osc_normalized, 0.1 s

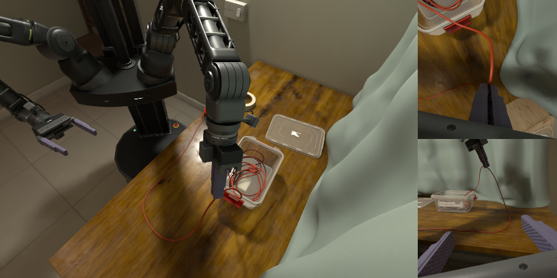R 410 -127 158, 57 81 -12, 81 -54 23, 110. L 711 315 273, 42 -11 -90, 90 20 40, 4. Camera 895 267 742, -59 9 -80, 15 99 0

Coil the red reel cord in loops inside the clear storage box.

[0.000, 0.000, 0.000, 0.000, 0.000, 0.000, -1.00, -0.065, 0.102, 0.045, -0.021, -0.044, -0.056, 0.99]
